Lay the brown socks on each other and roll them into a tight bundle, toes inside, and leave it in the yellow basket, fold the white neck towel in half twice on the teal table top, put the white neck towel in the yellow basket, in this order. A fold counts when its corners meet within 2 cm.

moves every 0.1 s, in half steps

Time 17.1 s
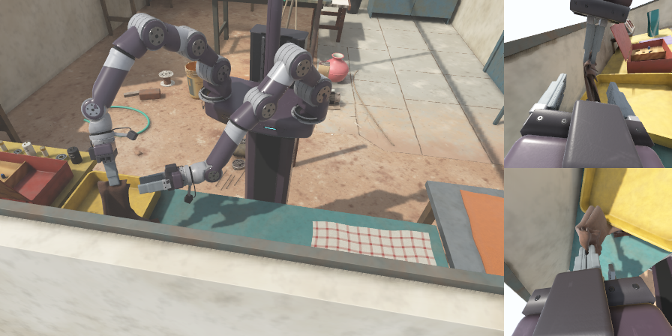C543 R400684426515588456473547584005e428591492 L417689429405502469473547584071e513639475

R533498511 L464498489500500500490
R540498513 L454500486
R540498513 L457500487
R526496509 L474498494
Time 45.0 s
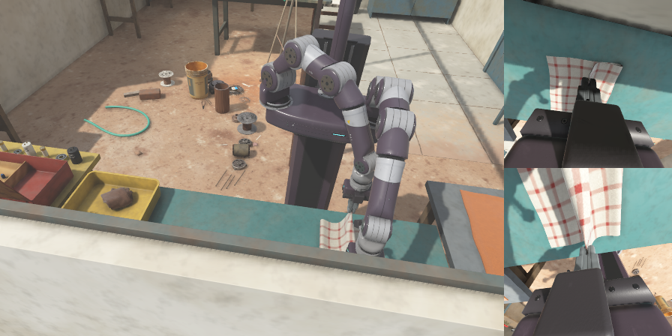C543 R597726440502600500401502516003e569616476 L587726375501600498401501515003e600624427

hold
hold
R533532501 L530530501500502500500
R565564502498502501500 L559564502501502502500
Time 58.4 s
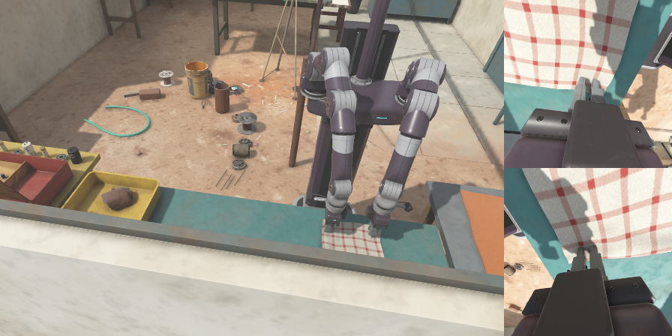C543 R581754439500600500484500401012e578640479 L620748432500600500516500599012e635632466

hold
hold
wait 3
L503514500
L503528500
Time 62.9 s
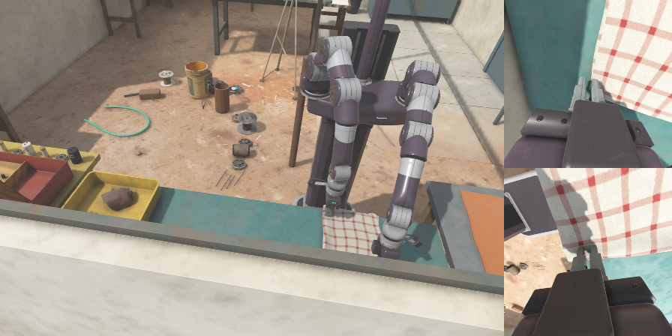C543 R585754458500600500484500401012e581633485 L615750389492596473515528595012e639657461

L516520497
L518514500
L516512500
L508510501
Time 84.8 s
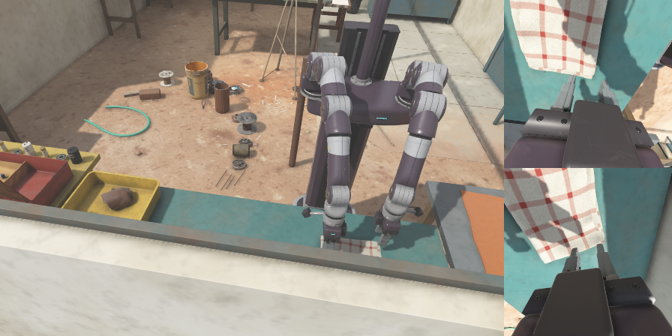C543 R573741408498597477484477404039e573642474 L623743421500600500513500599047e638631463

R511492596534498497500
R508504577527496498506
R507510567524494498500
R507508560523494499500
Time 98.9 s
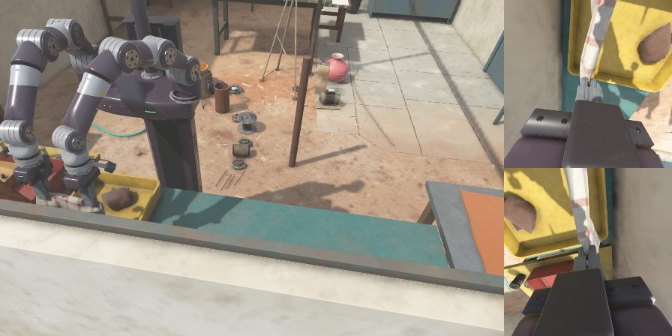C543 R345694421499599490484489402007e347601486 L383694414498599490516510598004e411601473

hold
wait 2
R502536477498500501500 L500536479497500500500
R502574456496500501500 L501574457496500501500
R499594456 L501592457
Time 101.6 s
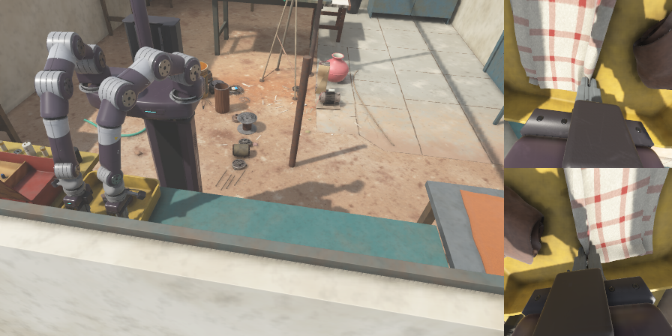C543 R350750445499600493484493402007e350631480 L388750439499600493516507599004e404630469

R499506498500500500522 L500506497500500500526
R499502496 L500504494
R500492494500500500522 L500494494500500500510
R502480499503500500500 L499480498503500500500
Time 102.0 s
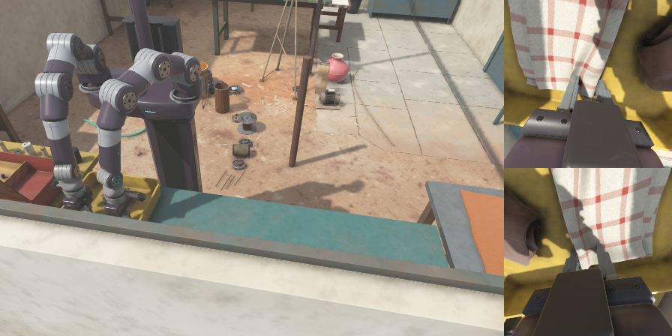C543 R350751444499600493484493401034e350631480 L388751438499600493516507599034e404631469

R501464502 L500464503
R501450502504500499500 L500450503504500499500
R510450481507500499486 L511454501504500499489
R526462438507500499500 L530472495504500499500
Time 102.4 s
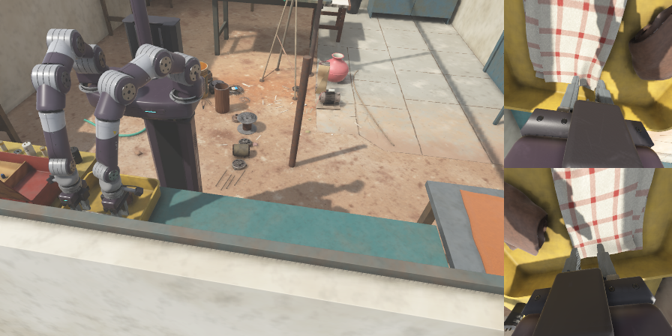C543 R351742443500600497484497401030e350625481 L389742438499600496516504599024e405624470

R547480407507500499482 L544486494506500500489
R565498395 L549490493507500499500
R557506419 L539492496
R530504464 L520494499
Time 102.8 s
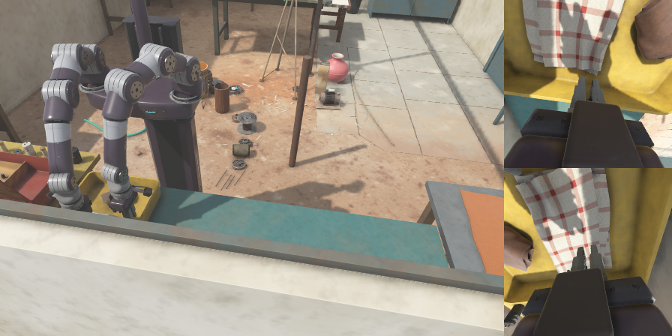C543 R362740423500600501484501401012e357636475 L398740437500600500516500599013e411621467

hold
hold
R500498503
hold
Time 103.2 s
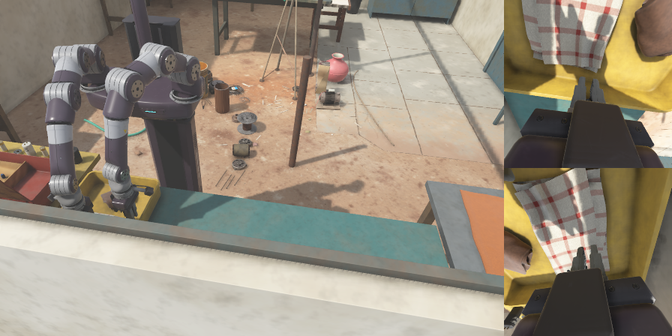C543 R363740423500600500484500401012e357637474 L398740437500600500516500599013e412621467

hold
R502498499 L502500499
R502498499
hold
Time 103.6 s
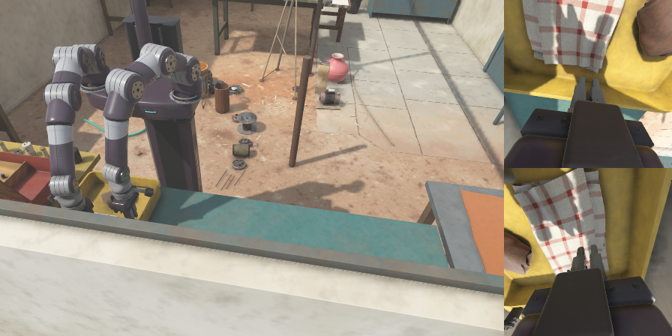C543 R363741422500600500484500401012e357638474 L399740436500600500516500599013e412621467

hold
hold
R517518496 L511518519
R531538490 L520540536
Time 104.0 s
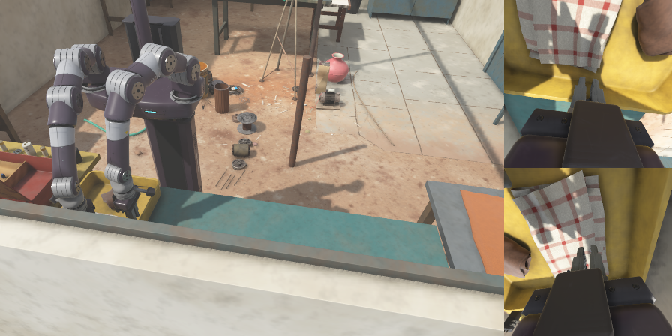C543 R366743421500600500484500401012e358640474 L400743439500600500516500599013e412622467

R526546494 L516550528
R512544498 L508548512
R501536502 L500540503
R500524503 L498528501
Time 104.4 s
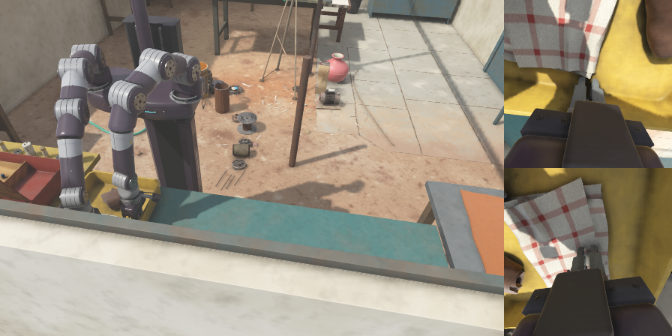C543 R368752420500600500484500401012e360651474 L401753441500600500516500599013e412630466

R500510503 L500512503
hold
L501504502
hold
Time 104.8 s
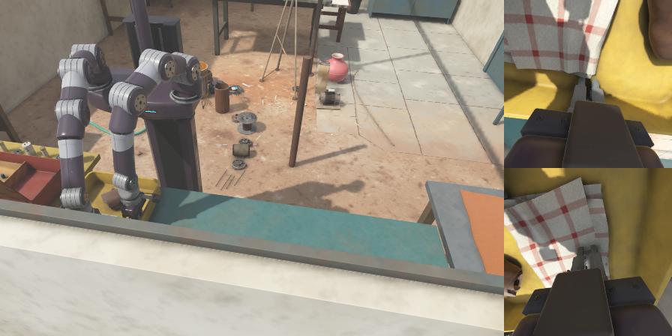C543 R368753420500600499484499401012e360652474 L401753441500600500516501599012e412632465

hold
R500502503
L501506502
R496502501501502502500
R492502497501506502500
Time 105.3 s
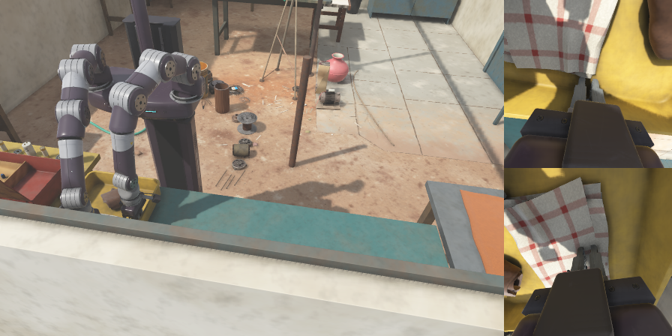C543 R368753420500600500483500401012e360652474 L401753441499600499516501599012e412632465

R489502493500508500500
R489502493500508500500
R488502495500508500500
R488502495500508500500
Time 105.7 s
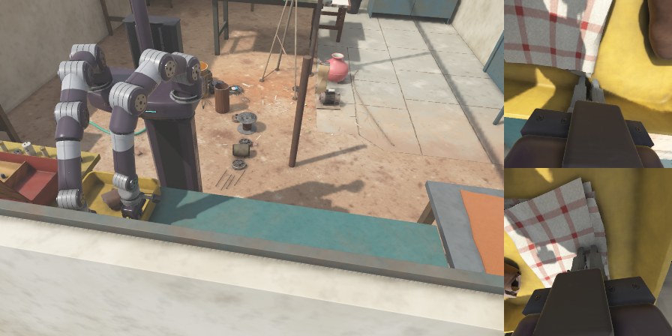C543 R366753418500600500477500403011e359654474 L401753441499600499516501599012e412632465

hold
hold
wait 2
R494502500501502502500
R490502498501504502500
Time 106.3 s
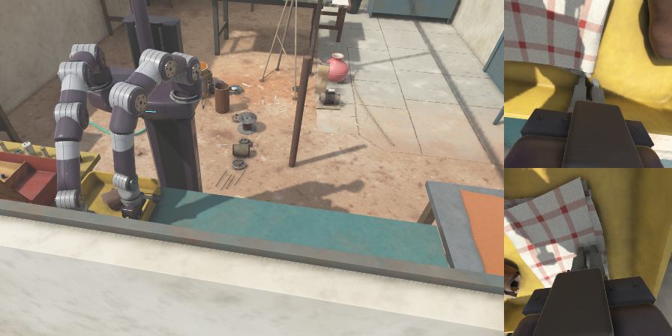C543 R365752417500600500476500403011e358655473 L401753441499600499516501599012e412632465

R487502498500506500500
R487500498500506500500e493498495 L501508504e497508497
R492488499
R494472502500500500512
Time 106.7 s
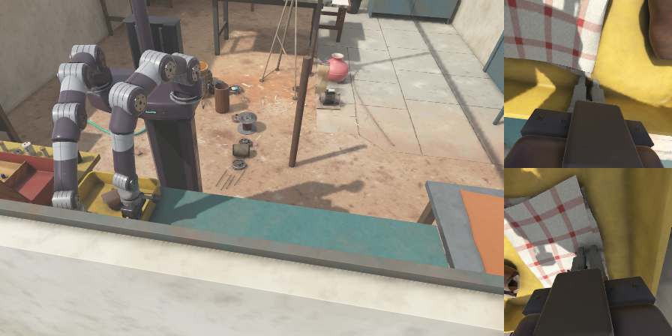C543 R363752417500600500472500404012e357654473 L401754441499600499516501599013e412632465

R480448504500494500500
R459438511500488500511
R439452515500484500500
R433472517503484500500
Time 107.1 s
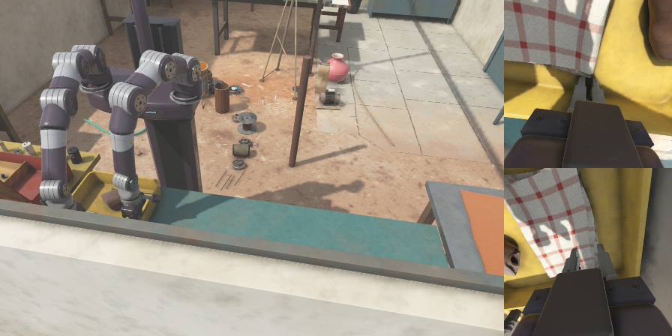C543 R355741418500600499480499402034e352640472 L401754441499600499516501599013e412632465

R455488512503490500500
hold
hold
hold
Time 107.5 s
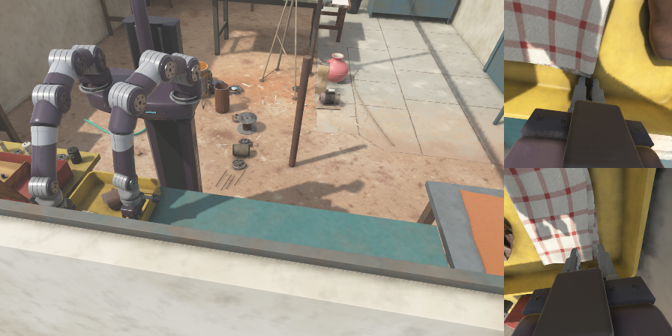C543 R349740420500600500484500401034e349638473 L401754441499600499516501599013e412632465

hold
hold
R498498501
hold
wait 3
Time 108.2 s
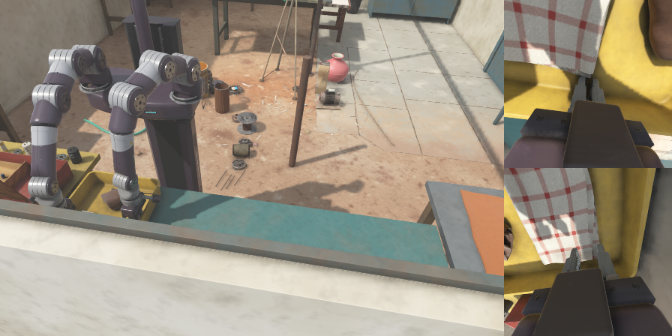C543 R349740420500600500484500401034e349638473 L401754441499600499516501599013e412632465

R481518508486500502508
R465532514475500505500
R473522515480500504500
R491506508
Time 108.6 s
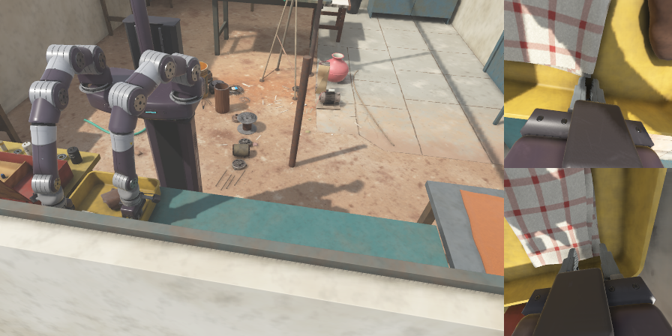C543 R344744421498599488484488402042e347636475 L401754441499600499516501599013e412632465

hold
hold
hold
R500498500
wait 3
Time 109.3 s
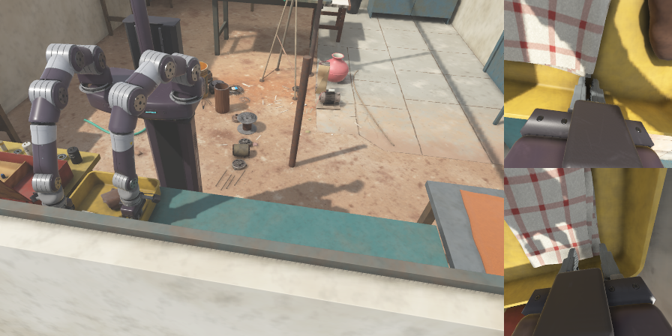C543 R344745421498599488484488402042e347636475 L401754441499600499516501599013e412632465

R497496503503542497500 L501486504
R494494502505586493497 L500464503502500499518
R493492504505604493500 L491442489
R491490505505606493500 L481436474500500500528
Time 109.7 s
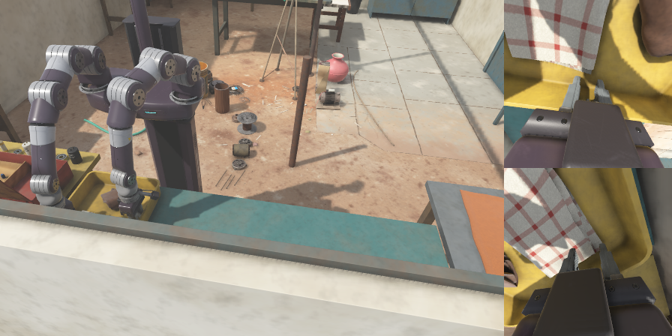C543 R343744422497600492439492422042e346636474 L400747440500600500516500599031e412626466

R492492506505606493500 L472454458
R494494505505604493500 L466478442502500499515
R494494502506604495497 L464492436
R496494501506598495500 L468492441
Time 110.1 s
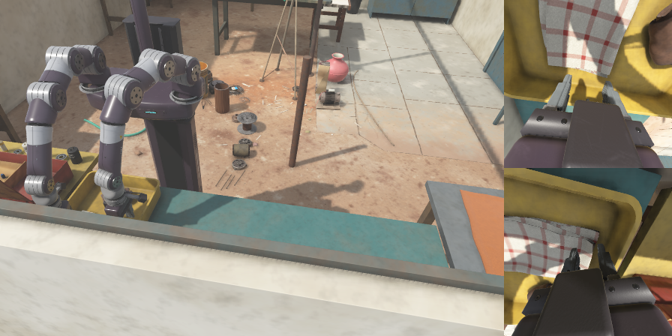C543 R341742422498600498401498488036e345637474 L394741428500600501516499599060e410626465

R497496503503562495500 L480494464
R500496503
R501496504500504500500
hold
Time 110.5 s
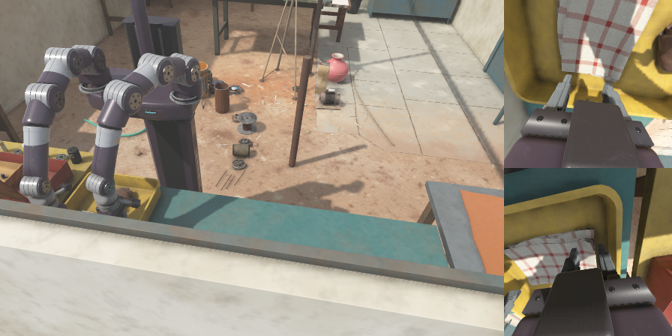C543 R341742422500600500401500516036e344637473 L391740424500600500516499599060e409629464

R501498502
hold
hold
hold
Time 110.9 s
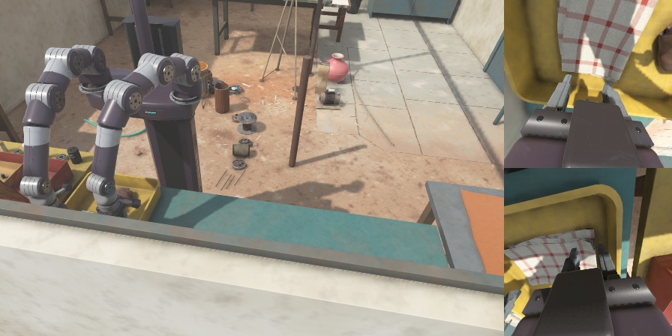C543 R341742422500600500401500516036e344637473 L391740424500600500516500599060e409629464

hold
hold
L514502532498500501474
R500502503500500500494 L528508563498500501460
R495514504 L534520574500500500460
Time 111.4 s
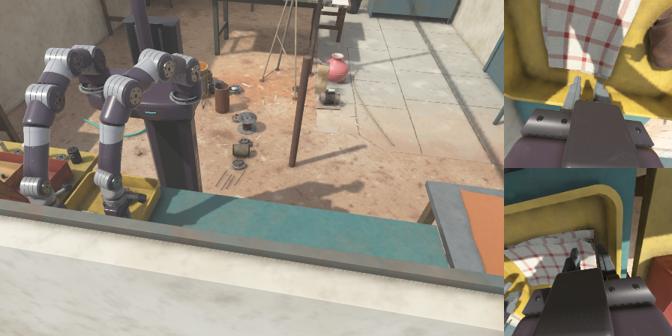C543 R341743422500600500401500516030e344638473 L395742432500600499516501599019e410625466

R491528505 L530534566502500499485
R493538504 L518544540
R497536500 L505546515500500500500
R501522502 L501540504
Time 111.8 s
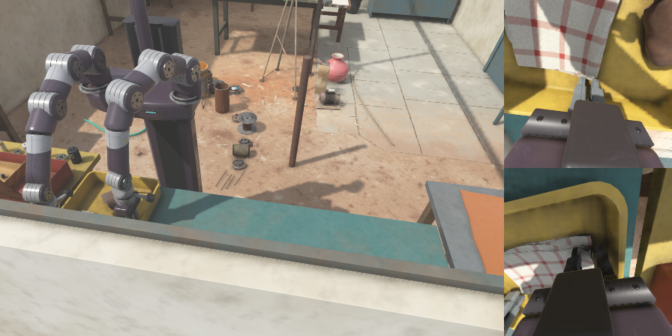C543 R339750422500600501401500516030e343645473 L397751439500600500516500599013e410629466

R501506502 L503528503
L501514502
hold
R501498502500500500484
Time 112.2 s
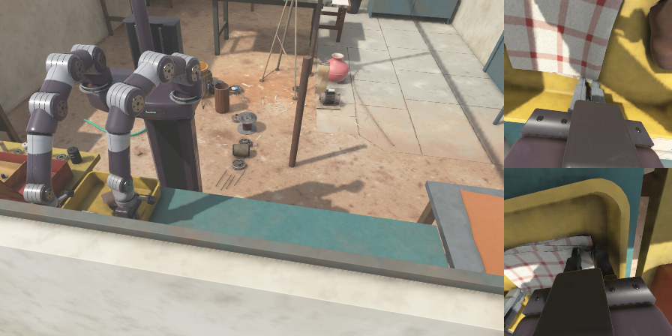C543 R340750423500600500401500516028e343646473 L397753439500600499516501599012e410633466

hold
hold
hold
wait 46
R500500500500500500493
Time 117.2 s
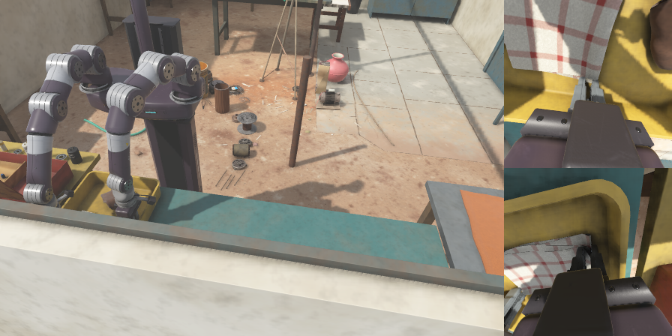C543 R340750423500600500401500516014e343646473 L397753438499600499516501599012e410633466

R500500500500500500493
R500498503500500500495
hold
hold
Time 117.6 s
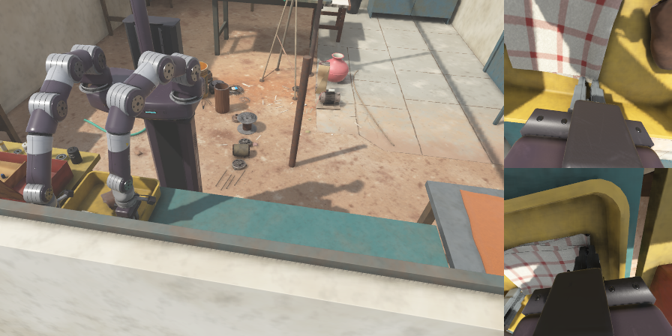C543 R339751423500600500401500516005e343646473 L397753438499600499516501599012e410633466

hold
hold
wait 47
R502486499
R503472497
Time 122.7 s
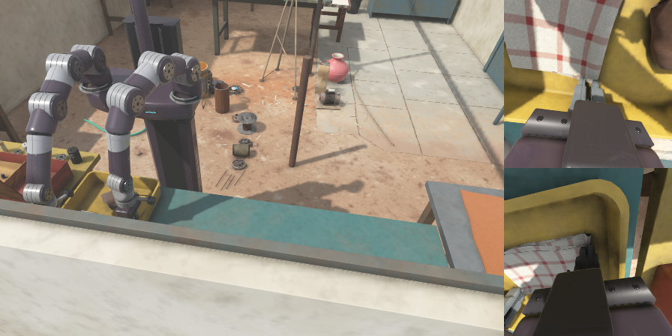C543 R339750422500600500401500516003e343645473 L397753438499600499516501599012e410633466

R501470492500498500500
R501478486500496500500
R500494484500494500500
R500506484
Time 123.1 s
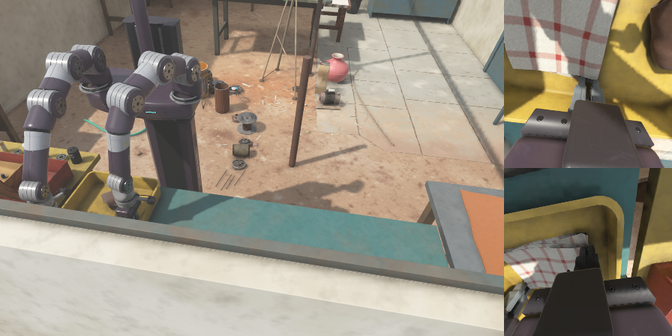C543 R340745420500600500401500513003e343643473 L397753438499600499516501599012e410633466

R500514487500496500500
R499516490498496501500
R500510494497496500500
hold
